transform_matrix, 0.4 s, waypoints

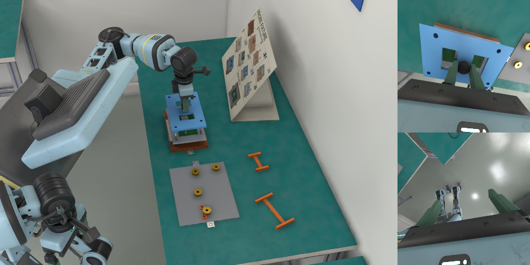R 328 -281 347, 0 0 -100, 0 -100 0, 110. L 336 512 131, 0 0 -100, 47 -89 0, 27. Base. Camera 785 -789 1337, -21 68 -70, 96 29 0
right matrix: 1.000 0.000 0.000 0.328 0.000 -1.000 0.000 -0.281 0.000 0.000 -1.000 0.347; gripper: 0.110
left matrix: 0.885 0.465 0.001 0.336 0.465 -0.885 0.003 0.512 0.003 -0.002 -1.000 0.131; gripper: 0.027
base: 0.000 0.000 0.000

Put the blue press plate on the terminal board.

right matrix: 1.000 0.000 0.001 0.328 0.000 -1.000 0.000 -0.281 0.001 0.000 -1.000 0.347
left matrix: 0.885 0.465 -0.007 0.336 0.465 -0.885 0.001 0.512 -0.006 -0.004 -1.000 0.122; gripper: 0.001
